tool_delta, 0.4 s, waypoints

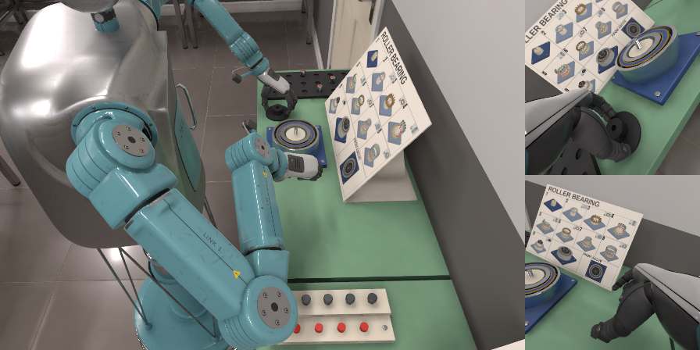R 59 661 584, -1 90 43, 100 0 1, 50, tips 15 3 124, 15 91 125, 6 44 74. L 20 765 971, 0 100 0, -97 0 25, 56, tips 15 -11 125, 21 -83 126, 4 -82 125. Base. Camera 1637, -3 75 67, 100 4 0

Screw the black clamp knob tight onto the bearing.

R500500500500500500499t500500500i500500500m500500500 L500500501500500500490t500496500i500506500m500506500 B500500500
